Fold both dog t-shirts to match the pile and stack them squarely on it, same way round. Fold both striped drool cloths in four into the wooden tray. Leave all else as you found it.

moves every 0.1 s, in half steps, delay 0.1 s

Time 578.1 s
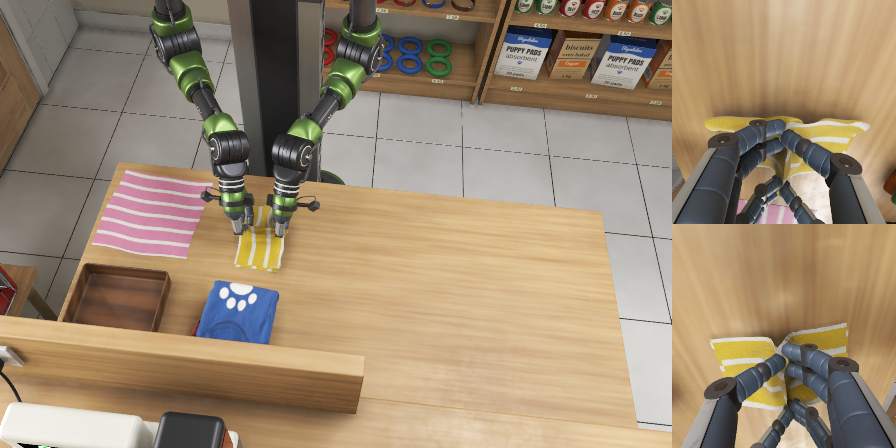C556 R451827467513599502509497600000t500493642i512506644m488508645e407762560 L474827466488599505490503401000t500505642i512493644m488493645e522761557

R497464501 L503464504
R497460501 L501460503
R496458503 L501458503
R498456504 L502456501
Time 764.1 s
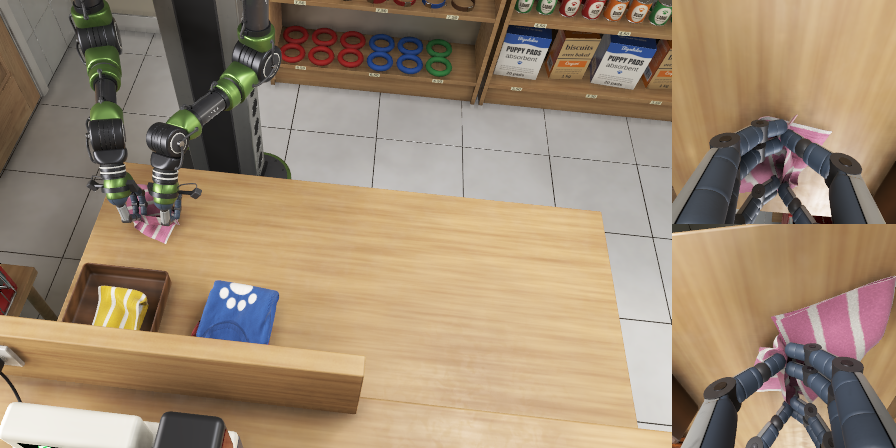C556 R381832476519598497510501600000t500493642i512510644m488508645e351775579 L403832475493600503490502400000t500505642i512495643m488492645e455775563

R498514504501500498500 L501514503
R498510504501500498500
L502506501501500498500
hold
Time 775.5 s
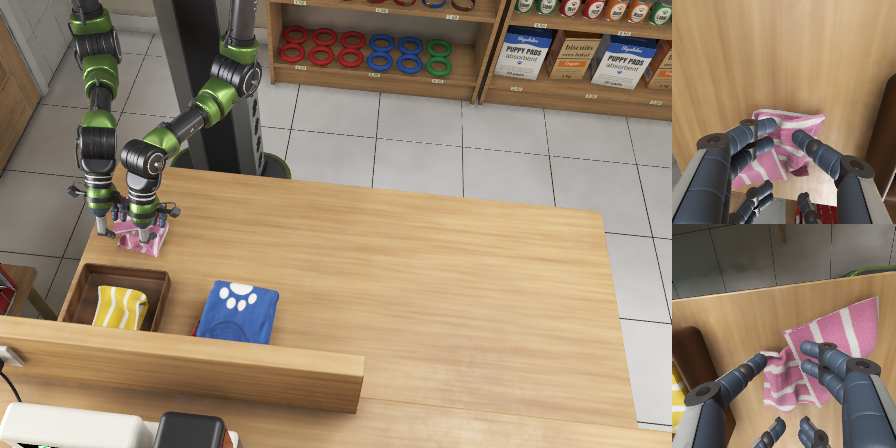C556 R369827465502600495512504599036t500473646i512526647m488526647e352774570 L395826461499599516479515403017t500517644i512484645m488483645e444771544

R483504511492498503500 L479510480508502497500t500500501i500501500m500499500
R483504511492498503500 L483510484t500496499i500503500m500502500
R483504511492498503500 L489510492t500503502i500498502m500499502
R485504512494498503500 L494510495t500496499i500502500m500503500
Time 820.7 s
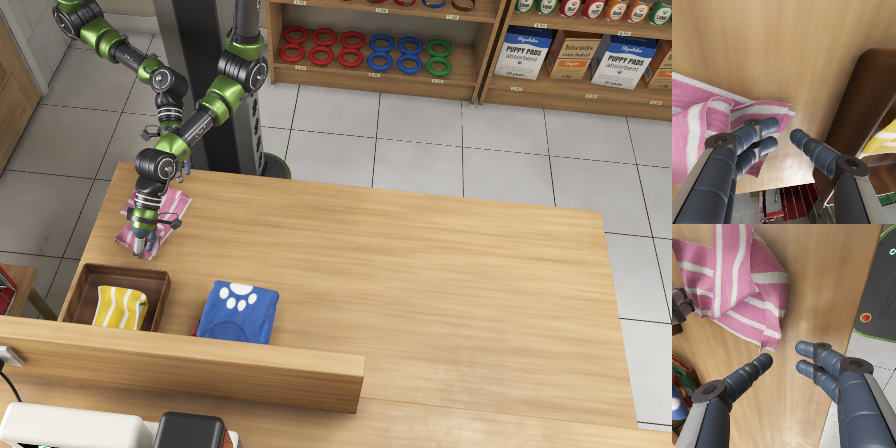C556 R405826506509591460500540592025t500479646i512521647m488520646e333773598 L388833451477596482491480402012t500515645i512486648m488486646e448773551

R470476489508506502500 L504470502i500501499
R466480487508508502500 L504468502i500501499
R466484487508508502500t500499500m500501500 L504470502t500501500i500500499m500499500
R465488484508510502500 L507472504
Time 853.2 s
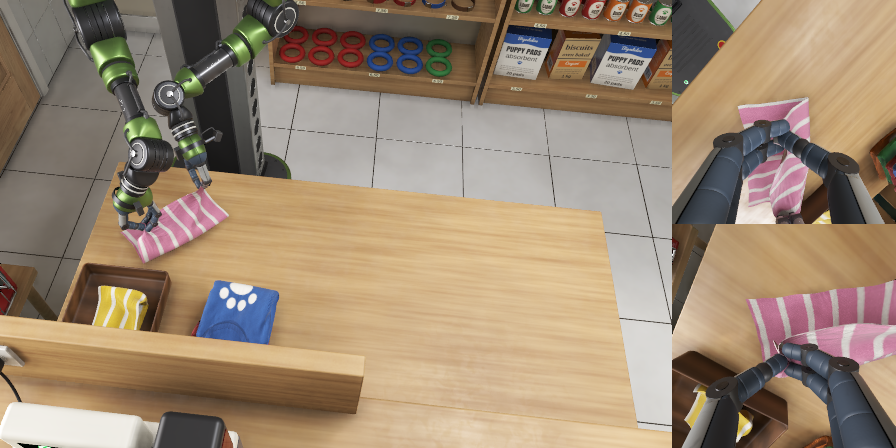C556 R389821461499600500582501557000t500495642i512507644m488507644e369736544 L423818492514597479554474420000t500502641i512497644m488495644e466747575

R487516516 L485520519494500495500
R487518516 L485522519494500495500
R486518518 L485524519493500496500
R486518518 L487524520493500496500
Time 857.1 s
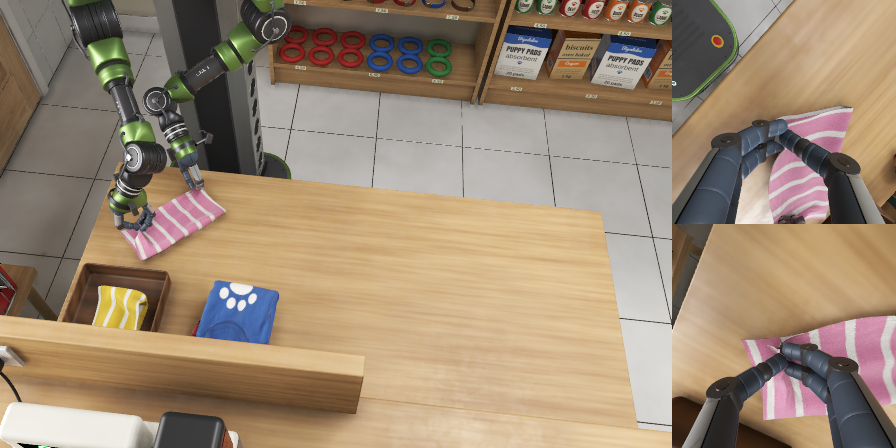C556 R382834469499600500582501557000t500494642i512507645m488507645e365739550 L416833501519594472553466422000t500506643i512494645m488492645e462748570

R495498497t500490503i500508502m500508502 L498498504502500501500t500506501i500495501m500495501
R493498496t500488502i500510501m500510501 Lt500505500i500494500m500495500
R492498498t500495500i500504500m500504500 L500496504502500501500t500502499i500496500
R492498498t500493500i500507500m500507500 Lt500504500i500495500m500495500
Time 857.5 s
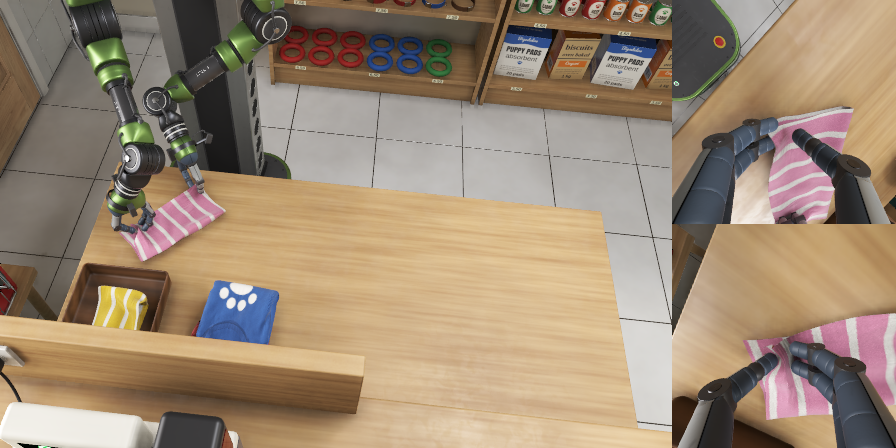C556 R381834468499600500582501557016t500483645i512516647m488516647e365739549 L416832502519594473553467422017t500518646i512485647m488484647e462748570

R494498499t500497500i500504500m500504500 L499496502502500501500t500502500m500497500
R496498500t500495500i500505500m500505500 L499496502t500503500i500496500m500497500
R496498500i500504500m500504500 L499494502503500504500t500503500m500497500
R497494501 L498492504503500504500m500498500
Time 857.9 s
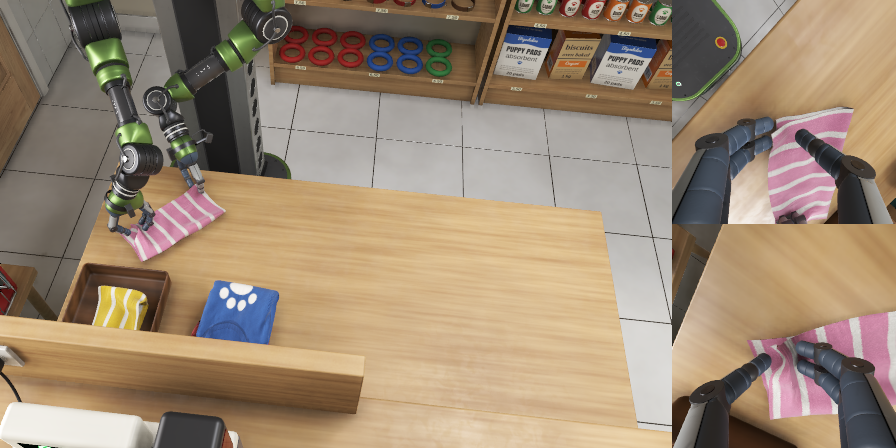C556 R380834468499600500582501557028t500477645i512522647m488522647e365739549 L416832502518595474553468422025t500521646i512480647m488480647e463748570

R497492501t500498500m500502500 L498490504504500505500i500498500m500498500
R499486502t500499500 L497486505505500503500
R498480499t500499500i500501500m500501500 L497482505507500504500t500501500
R498474499 L497478505509500505500
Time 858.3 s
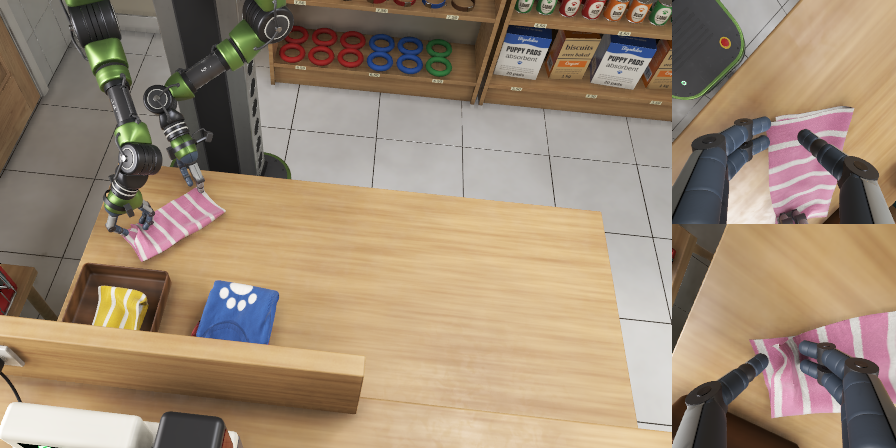C556 R380833468499600500582501557034t500474645i512525647m488525647e364739549 L415831502516596476554471421030t500524646i512477647m488477647e464748571

R497472501m500501500 L496474507510500507500
R499470502 L496472507510500507500
R499470502 L496472507510500507500m500499500
R499470502 L495472504508500506500
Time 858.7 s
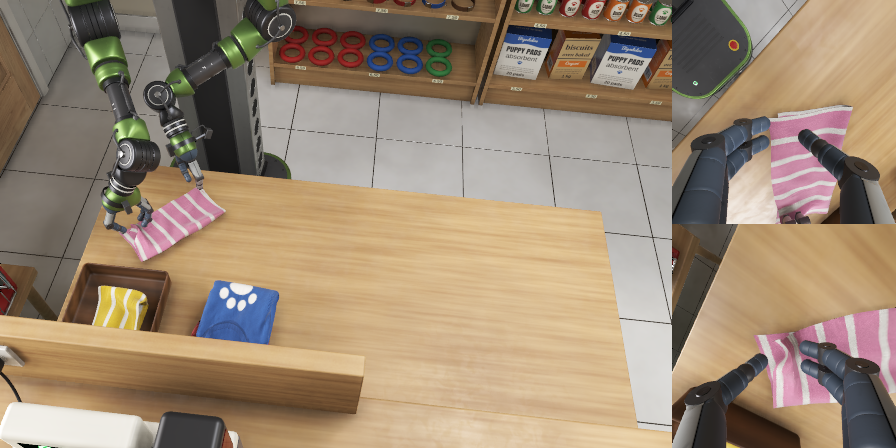C556 R379829467499600500582501557035t500474645i512525647m488525647e363740551 L415827503514597480555476420031t500524646i512477647m488477647e466747572

R499472502 L495476504507500504500
R499478502 L497480505505500503500
R499484502 L497486505505500503500
hold
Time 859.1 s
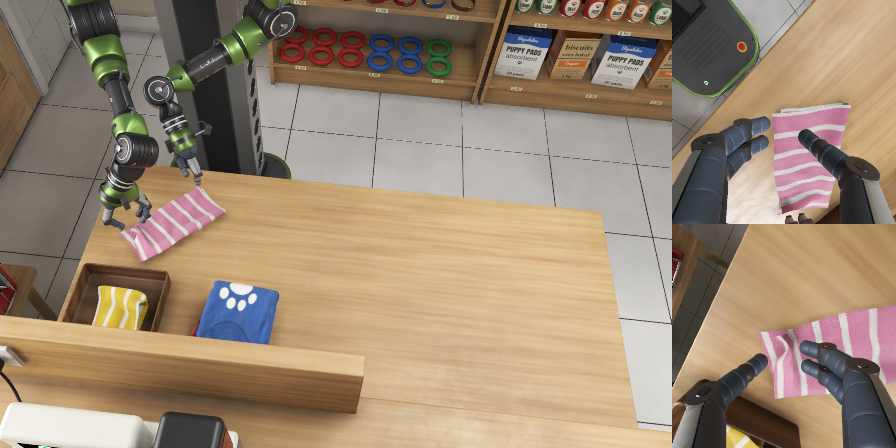C556 R379825467499600500582501557035t500474645i512525647m488526647e363741553 L414824504511598484555481419031t500524646i512477647m488476647e467747573

hold
hold
hold
R503498504t500499500i500501500m500501500 L502496501
R505498503t500497500i500503500m500503500 L504492502
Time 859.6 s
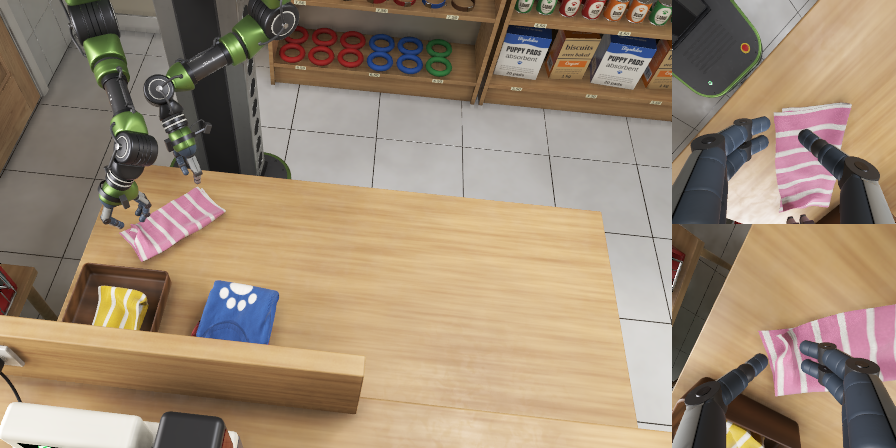C556 R379824467499600500582501557035t500474645i512525647m488526647e362741553 L414823504510599486556483419031t500524646i512477647m488476647e467747573

R509500505 L508488502
R512500507t500496500i500504500m500503500 L511484501
R518502509501498498500t500496500i500504500m500503500 L515484501
R523502512i500504500m500503500 L516486499
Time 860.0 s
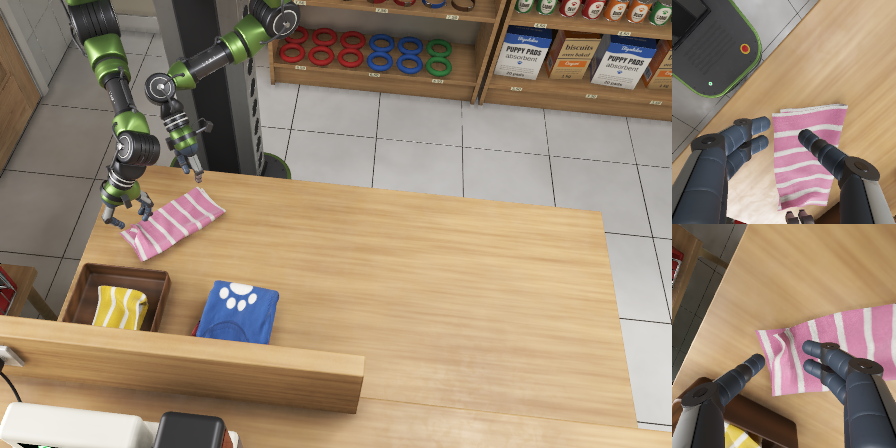C556 R381824468499600500582501557042t500470645i512529647m488529647e363741553 L415821504510599486556483419031t500524646i512477647m488476647e468747574

R527502514t500495500i500505500m500505500 L519490499
R529502513500498500500t500497500 L520494497499502502500
R533502515500496500500t500494500i500506500m500507500 L524498492499506502500
R535504516t500497500i500503500m500504500 L526498489501510503500
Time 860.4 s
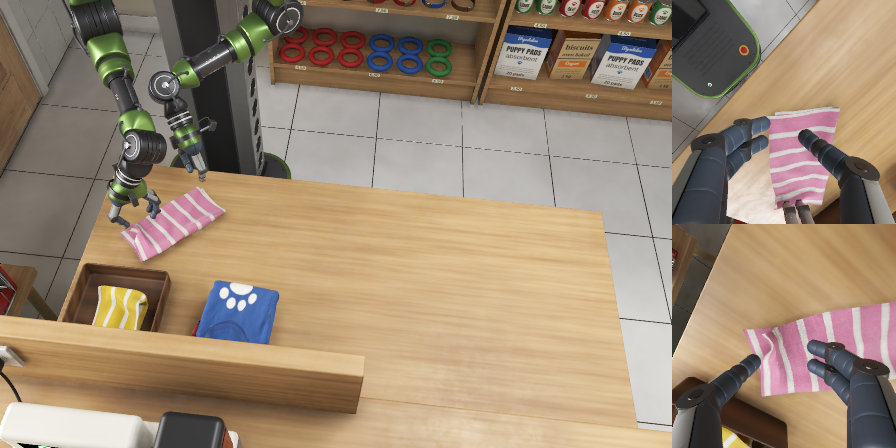C556 R385825470500600500582500558051t500465645i512534647m488533647e364741554 L418820503509599486555483418031t500524646i512477647m488476647e469747576

R536504517t500492500i500507500m500508500 L530498482503514504500
R536504517501498498500t500496500i500504500m500503500 L534498479502516505500t500501500i500499500
R536504517501496498500t500492500i500509500m500508500 L538500475503520506500
R535506519t500497500i500504500m500504500 L538500470503522508500
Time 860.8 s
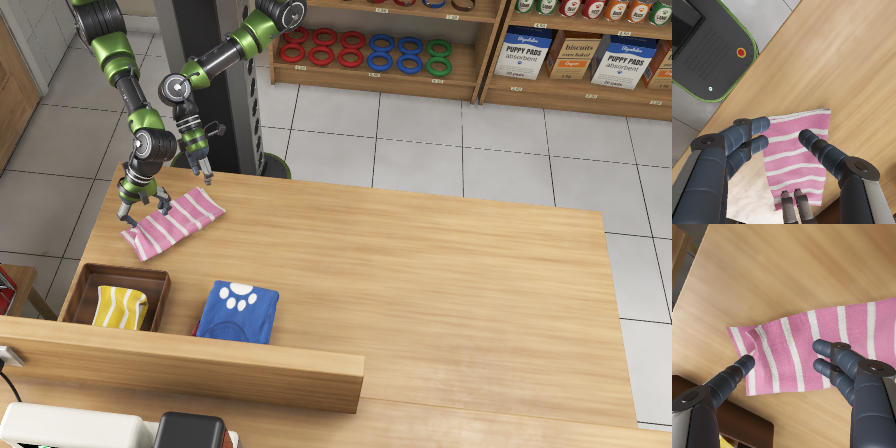C556 R390826472500600500581500559064t500459646i512540647m488540647e366741554 L423820501506599487550485415032t500525646i512476647m488476647e471746579

R534506518t500492500i500508500m500508500 L539500469503524506500
R532506517500498500500t500496500i500504500m500504500 L542500468505524507500
R531506514t500492500i500507500m500507500 L540498467505526507500
R527506512501496498500t500496500m500504500 L541498465505526507500m500499500
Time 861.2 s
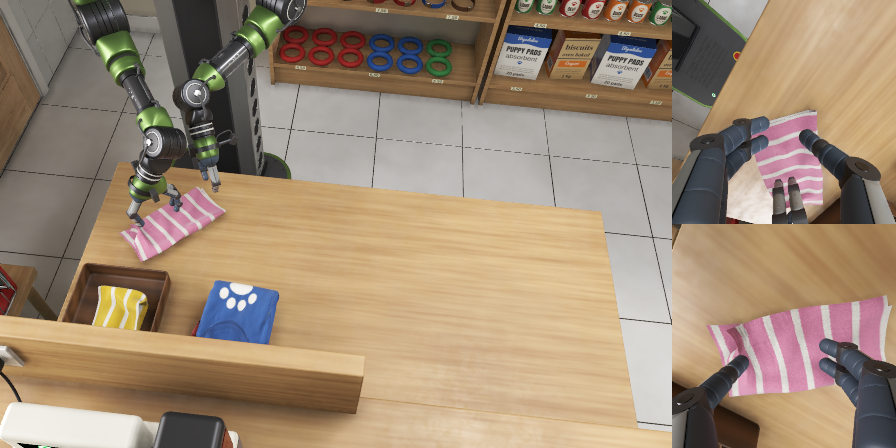C556 R396827474500600501580499560078t500452646i512547647m488547647e367740554 L429820496501599489539490409033t500525646i512476647m488476647e471745585

R524506510t500494500i500506500m500506500 L541500465505526507500
R519508510m500505500 L541500465505526507500
R516508508 L538500466505526507500
R510508507 L536498467505524507500
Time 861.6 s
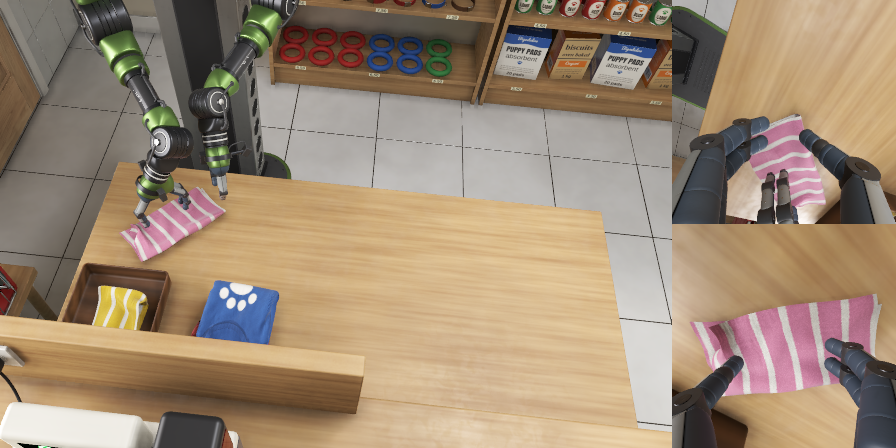C556 R400828476501600501579499561090t500446646i512553647m488553647e369740554 L435820490495600493526495404033t500525646i512476647m488475647e468745588

R506510505 L532498469503522506500
R503510504 L530498473504520505500
R501514503 L526498477503518504500
R499516502 L522498480503516504500i500499500
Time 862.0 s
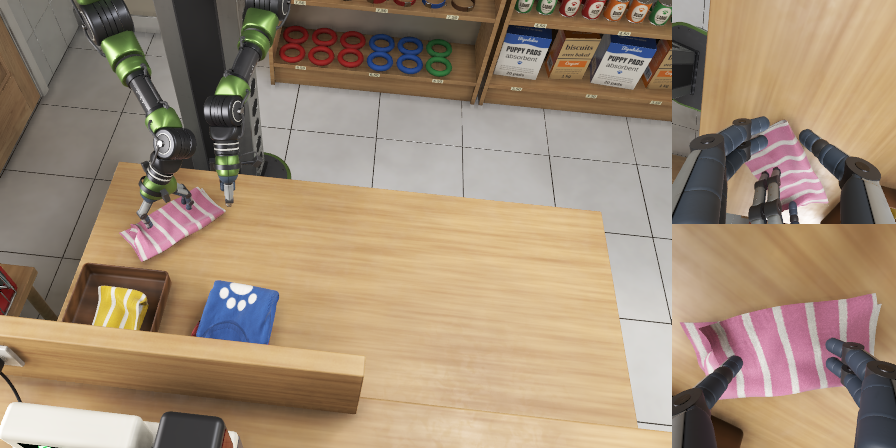C556 R401830476501600501579498561091t500445646i512553647m488554647e370739553 L440820485491600497515498401033t500525646i512476647m488475647e463746587

R499520502 L516498486504512502500
R499520502 L510498489502508501500
R499520502
R499518502
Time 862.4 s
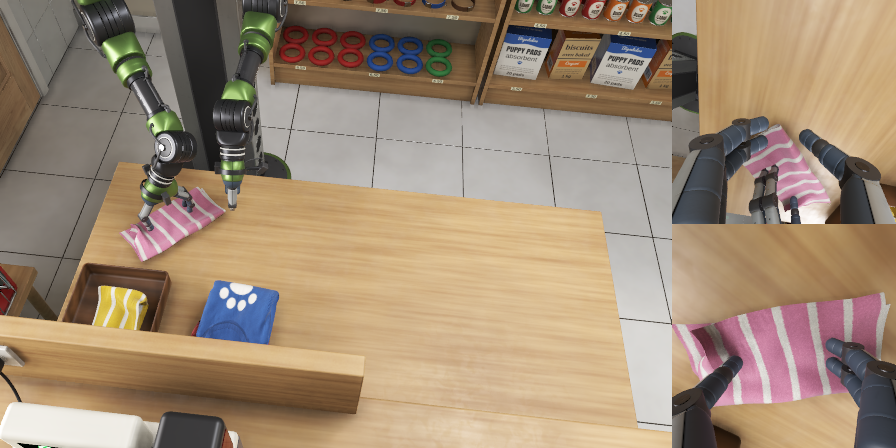C556 R401833476501600501579498562091t500445646i512553647m488554647e371739552 L442820483490599499509500400033t500525646i512475647m488475647e461746585

R499514502 L499500502500502500500
R499510502
hold
hold
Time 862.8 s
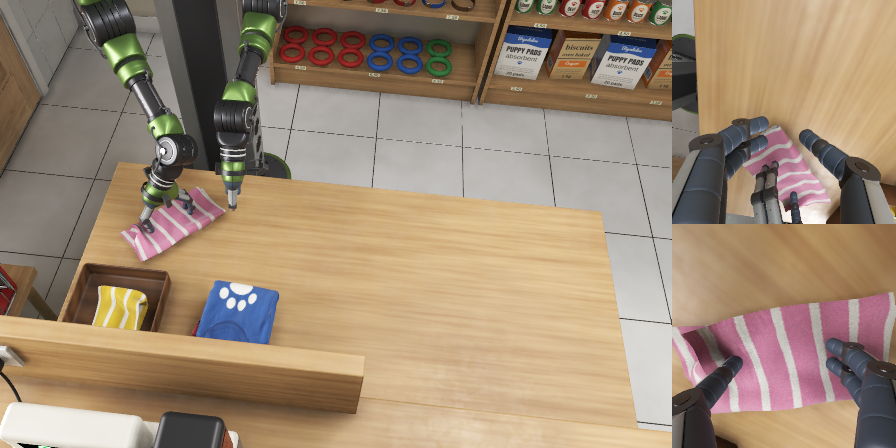C556 R401835476501600501579498561091t500445646i512553647m488554647e372738550 L443820483490599499508500400033t500525646i512475647m488475647e460746584

hold
L499498502
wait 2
Rt500499500
hold
R499500502500498500500
R496500503500496500500
R496500503500494500500
R495498502500490500500
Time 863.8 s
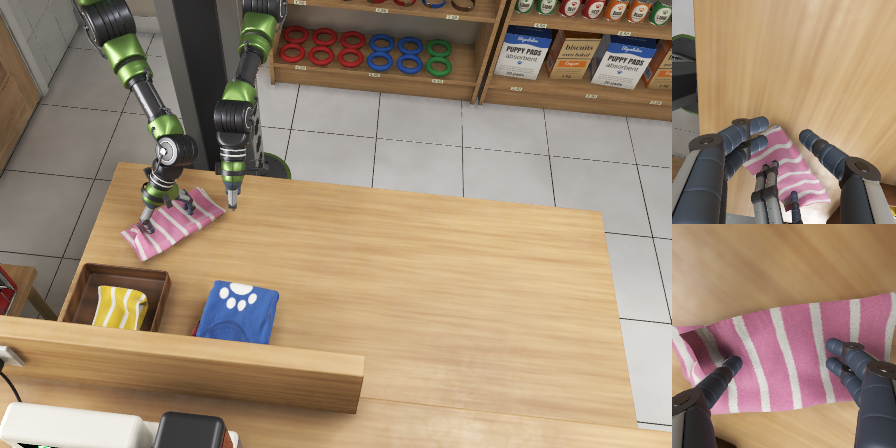C556 R401835476501600501578498562092t500445646i512553647m488554647e372738550 L443820483490599499507500400033t500525646i512475647m488475647e460746584

R495498502498486499500
R492498503498482499500
R492500503498480499500
R491500504500478500500
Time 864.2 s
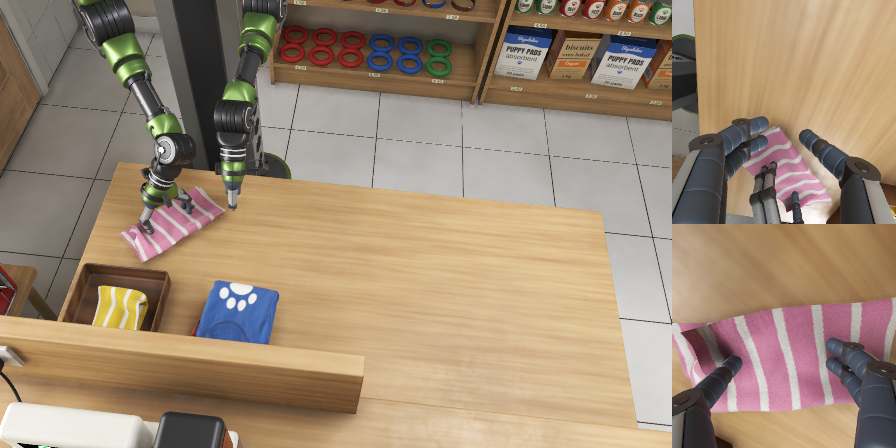C556 R400835476501600501574499567092t500445646i512553647m488554647e371739552 L443820483490599499507500400033t500525646i512475647m488475647e460746584

R491498504500476500500
R489498503500472500500
R489500503500470500500
R489498503500470500500
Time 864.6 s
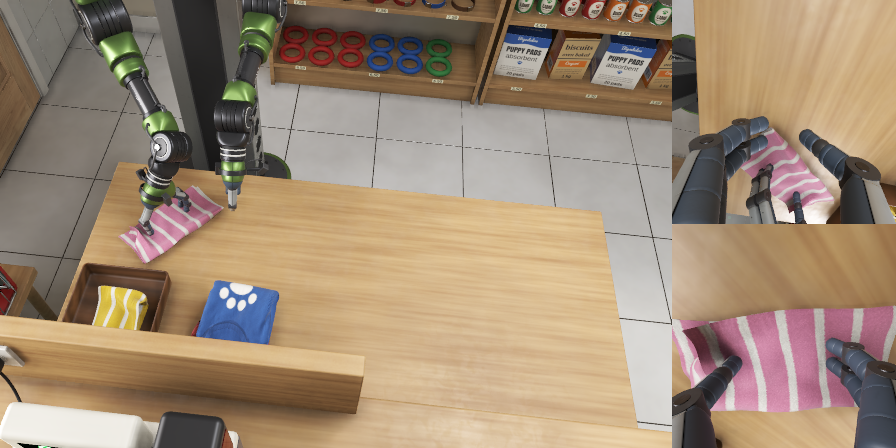C556 R399835477501600501565499576092t500445646i512553647m488554647e368740555 L443820483490599499507500400033t500525646i512475647m488475647e460746584

R489500503500470500500
R489498503500468500500
R489500503498468499500
R487500502498468499500
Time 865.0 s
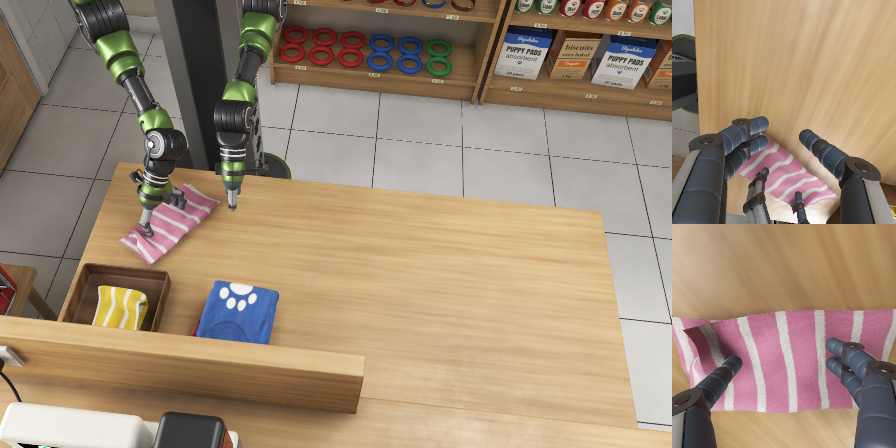C556 R397835477500600501552499585092t500445646i512553647m488554647e366742558 L443820483490599499507500400033t500525646i512475647m488475647e460746584

R487500502500470500500
R487498502500470500500
R489498503500472500500
R491498504498474499500
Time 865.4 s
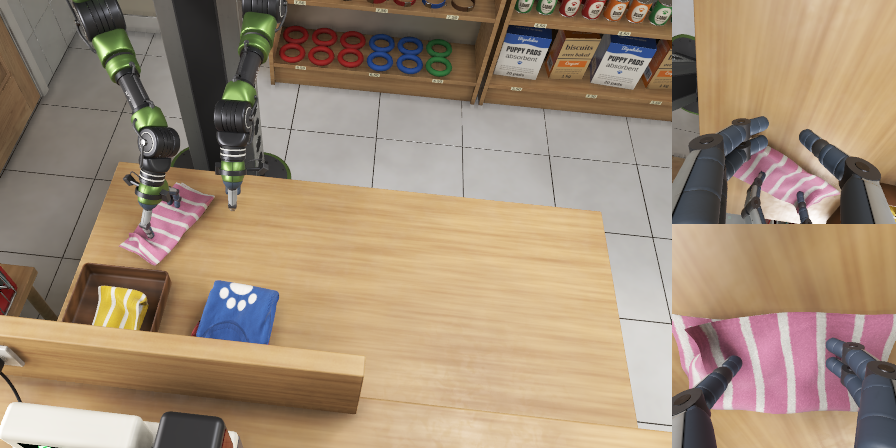C556 R395835477500600501538499593092t500445646i512553647m488554647e363743561 L443820483490599499507500400033t500525646i512475647m488475647e460746584

R492500503500476500500
R492500503500478500500
R492500503500482500500
R494500503500484500500
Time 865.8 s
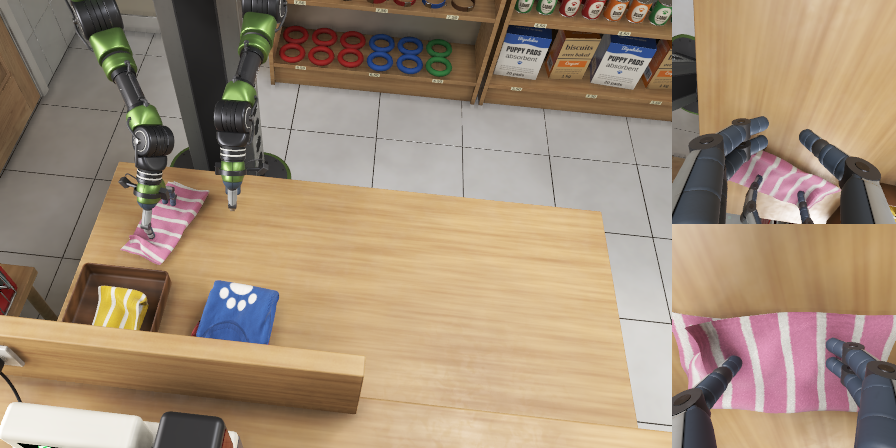C556 R394835477500600501525499597092t500445646i512553647m488554647e361744563 L443820483490599499507500400033t500525646i512475647m488475647e460746584

R496498503500488500500
R496498503501492498500
Rt500501500i500501500
R499500502
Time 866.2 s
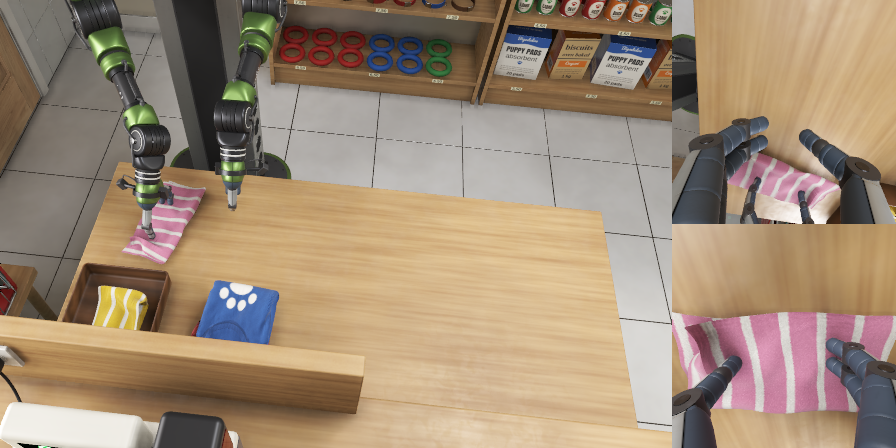C556 R394835477500600502518498598092t500445646i512553647m488554647e360745564 L443820483490599499507500400033t500525646i512475647m488475647e460746584

hold
hold
hold
Rt500499500
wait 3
R499496502
R499490502
R499482502t500500499
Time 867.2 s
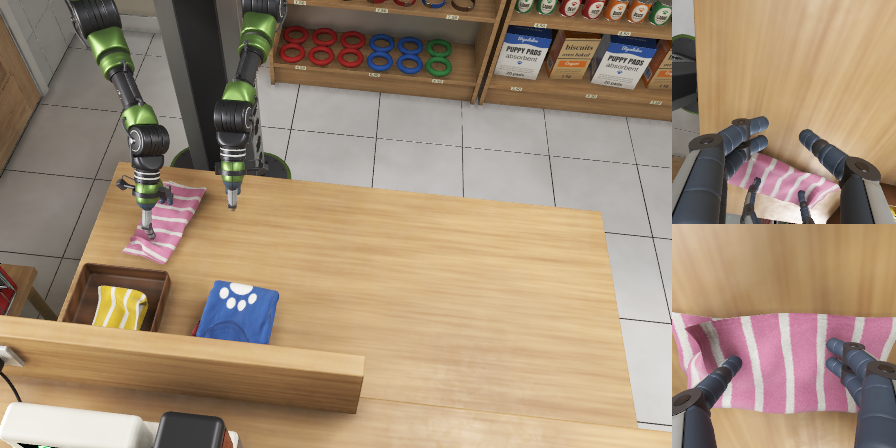C556 R394835477500600502517498599092t500445646i512554647m488554647e360745564 L443820483490599499507500400033t500525646i512475647m488475647e460746584

R499476502t500503500i500499500m500499500
R499474502t500507500i500496500m500495500 L497500501
R499476502t500501500i500501499m500501499 L493500501
R500482500t500498500i500500499m500501499 L487502500500502500500
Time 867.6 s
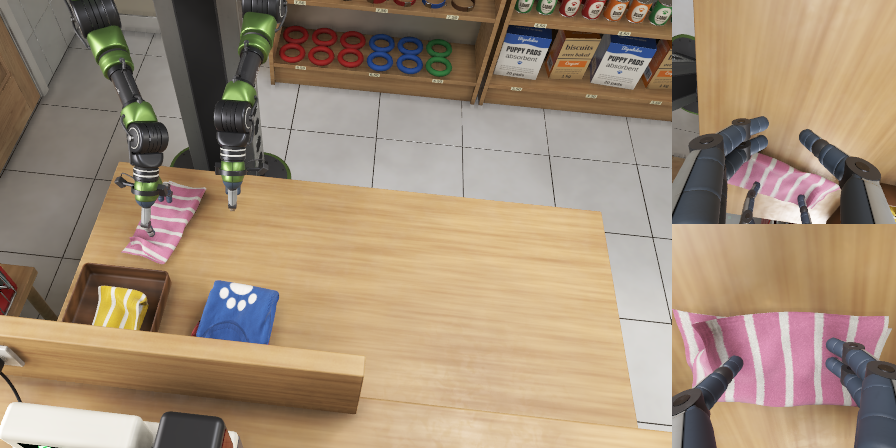C556 R393833477500600502517498599089t500447645i512553647m488553647e359745565 L443820483490599499507500400033t500525646i512475647m488475647e460746584

R499488502t500499500i500499500m500500499 L480502499502504501500
R499492502499500497500m500498500 L472506497501506503500
R496494503t500504500i500496500m500496500 L466506496501506503500
R496496503500500496500t500506500i500496500m500495501 L458508494501508503500
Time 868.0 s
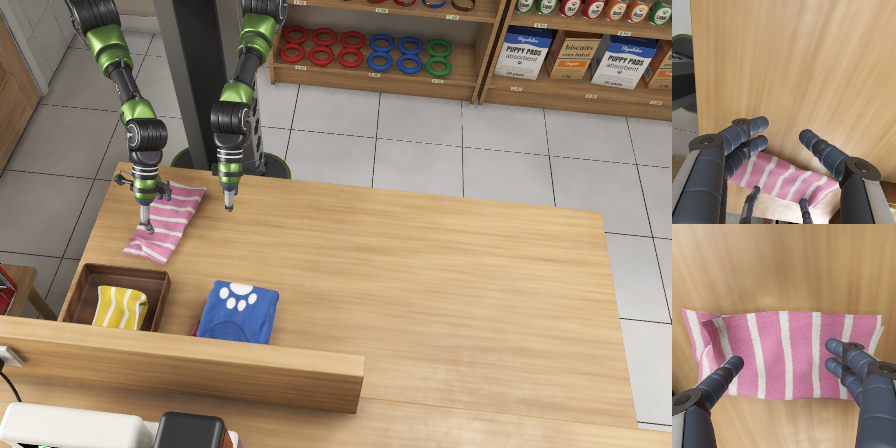C556 R393830477501600502517498599088t500447645i512552647m488552646e359745566 L440821482489599500506501400033t500525646i512475647m488475647e461747583

R494496503500500496500t500503500i500497500 L455508492501508503500
R494496503500500496500t500503500i500498500m500497500 L450510492502510501500
R494496503499500493500t500510500i500492500m500492500 L447512490501510503500
R494496503499500493500t500505500i500495500m500495500 L442512490503512504500
